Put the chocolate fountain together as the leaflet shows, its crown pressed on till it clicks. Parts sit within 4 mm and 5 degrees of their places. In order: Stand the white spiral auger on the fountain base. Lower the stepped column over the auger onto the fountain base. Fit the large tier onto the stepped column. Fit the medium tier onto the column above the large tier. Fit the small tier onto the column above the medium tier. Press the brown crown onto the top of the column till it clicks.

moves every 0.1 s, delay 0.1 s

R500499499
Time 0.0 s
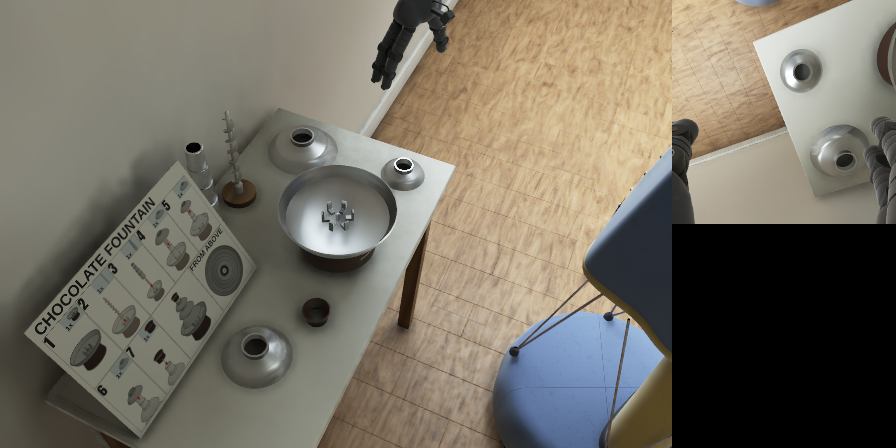C550 R540722544500600499422500437152t500408677i515590678m485590678e645616576

B500502504
B501508515
B503517528
B504525541
B504531554
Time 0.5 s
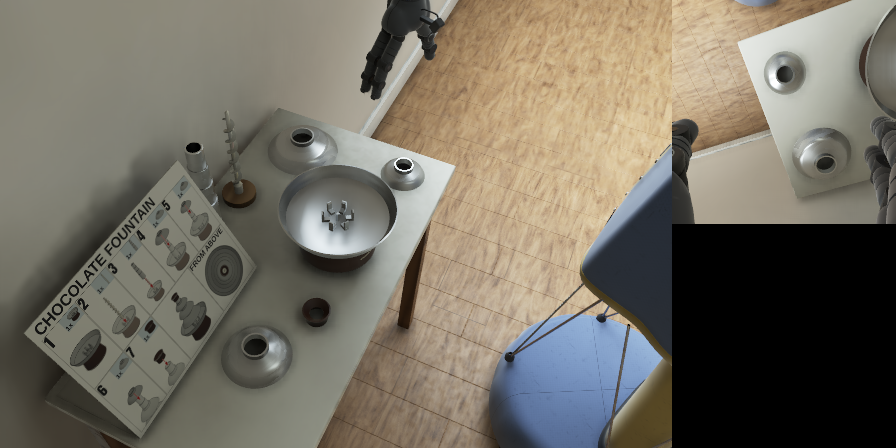C550 R531721533500600499426499432152t500408677i515590678m485590678e636616573

B504536563
R502498498 B504540569
B505542571
B505542573
B504541571
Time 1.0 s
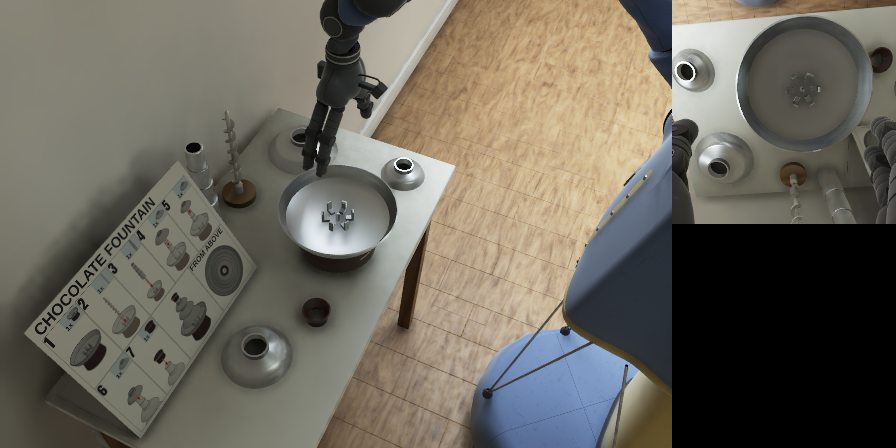C550 R497722479501600499445500416152t500408677i515590678m485590678e592616546

B504537564
B504532554
B504526544
B503518532
B501510517
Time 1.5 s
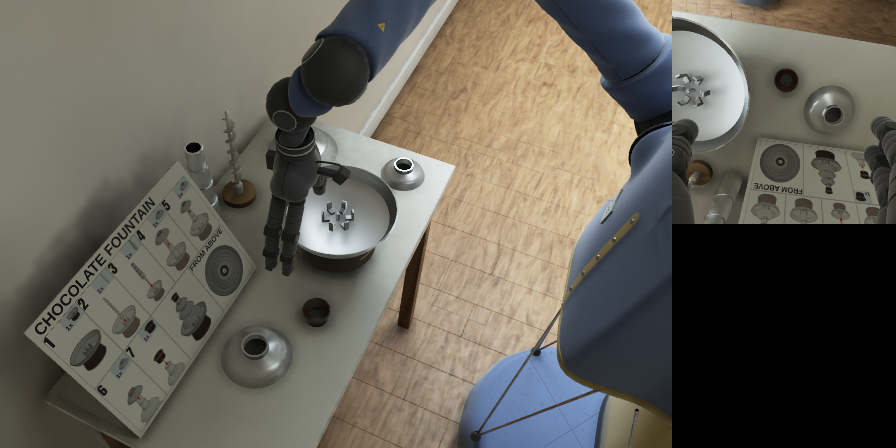C550 R480722429501600500464500407152t500408677i515590678m485590678e557616511

hold
hold
hold
hold
hold
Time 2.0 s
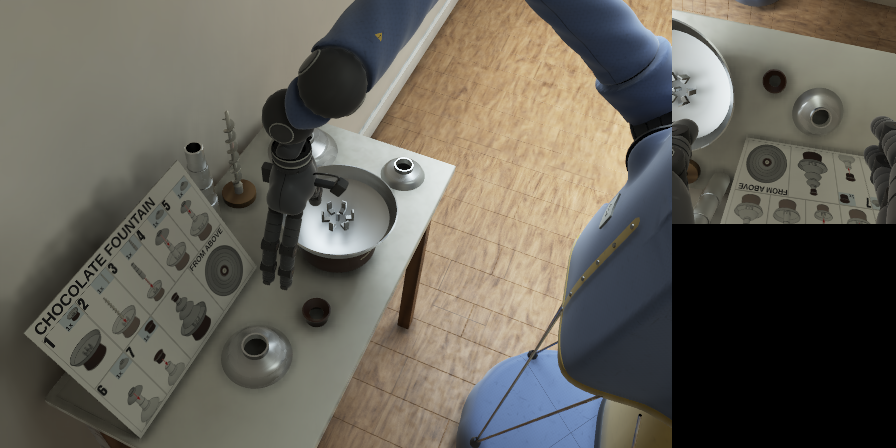C550 R480722425501600499466500406152t500408677i515590678m485590678e553616506

hold
hold
R499499508496504499500t500504500i500496500m500496500
R496499518492509499500t500512500i500488500m500488500
R493499528489513498500
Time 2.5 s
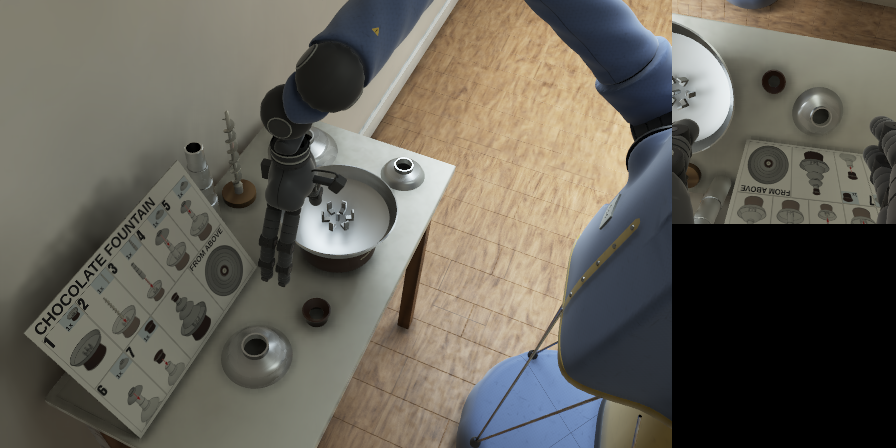C550 R479722427501600495462496408152t500410677i515588678m485588678e553617509

R492498533486516497500t500510499i500489499m500489499
R492498535484517497500t500508499i500490499m500490499
R493498535484518497500t500507500i500489500m500489500e511536568
R493498535485518497500t500506500i500488500m500488500e515536564
R493499534485517498500t500506500i500487500m500487500e516540562
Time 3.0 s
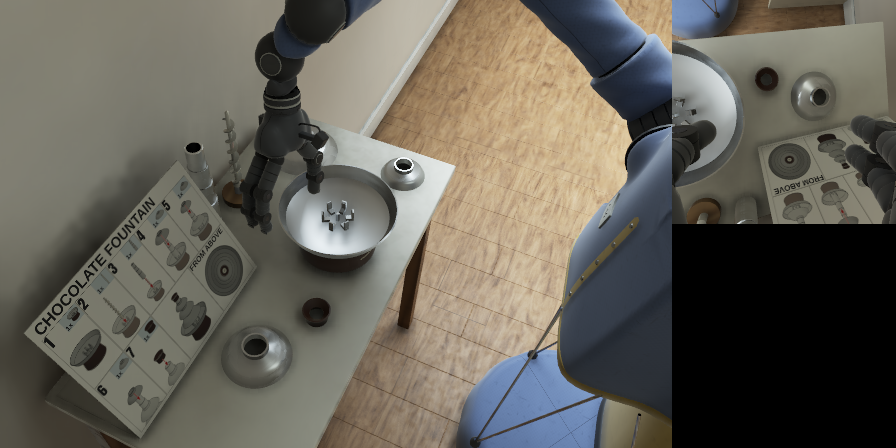C550 R475721445500595469435476428121t500426677i515569678m485569678e557633543

R492499534484518498500t500507500i500488500m500488500e519544561
R492499535484518497500t500508500i500488500m500488500e522545557
R492499535484517497500t500508500i500488500m500488500e524545552
R492498534484517497500t500509500i500488500m500488500e527545549
R493499534484518497500t500509500i500488500m500488500e528546545
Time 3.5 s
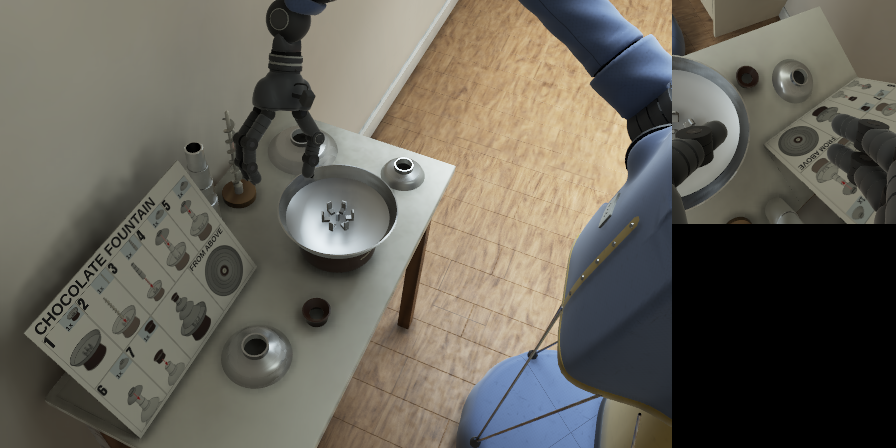C550 R470721465489582444414464463092t500437677i515551678m485551678e569655574

R493499534484518498500t500510500i500488500m500488500e530547542
R492499534484518498500t500510500i500489500m500489500e532546539
R493499534484518498500t500510500i500495500m500495500e533543534
R493499533484517498500t500512500i500496500m500496500e534542531
R493499534484518497500t500512500e534542528
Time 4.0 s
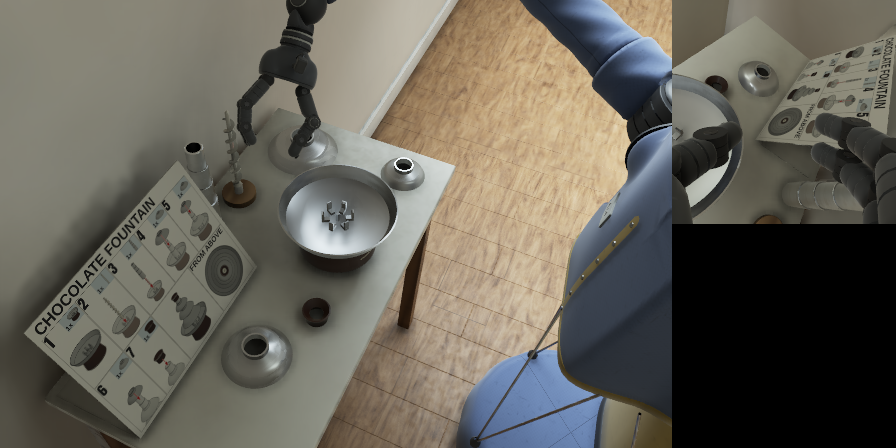C550 R466721484471564429407463505064t500451677i515537678m485537678e586677596

R493500534484518497500t500503500i500496500m500496500e535538525
R493500533484518498500t500516496i500486497m500486497
R493500533484518498500t500502500i500499500m500499500
R493501533484518498500t500518496i500490497m500490497
R492505533484518498500t500497502i500507502m500507502
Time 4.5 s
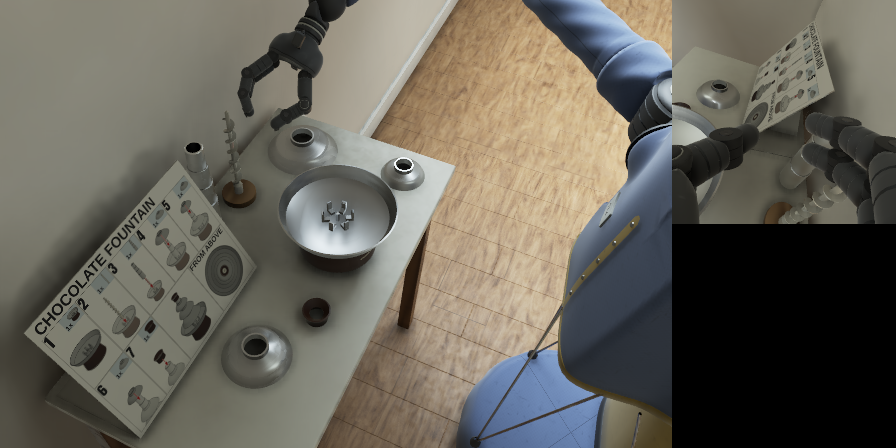C550 R462721503448545427414476546042t500465675i515530677m485530677e605697608

R492512533484518498500
R493522531485517498500e529531510
R494530528486516498500i500503500m500503500e526528508
R495528521489512499500t500499500e520528504
R497521514493508500500e511531501
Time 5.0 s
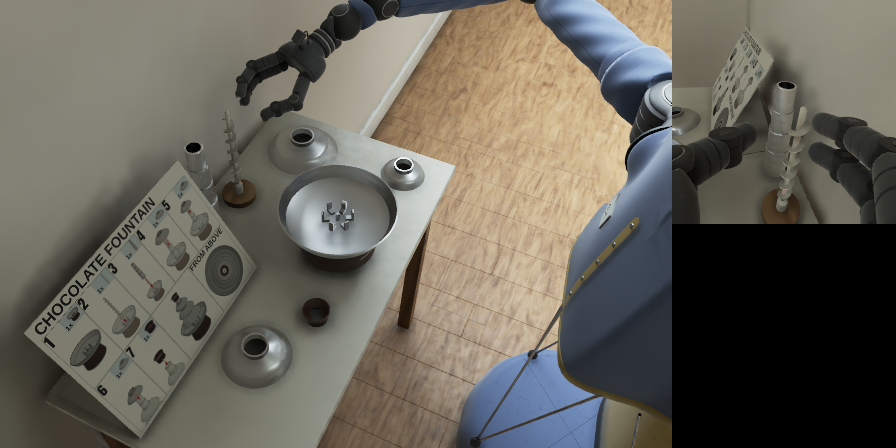C550 R457732521428529437433496574049t500463677i515535678m485535678e620712614

R499511506496505500500e507523500
R500507501
R500498499
hold
hold
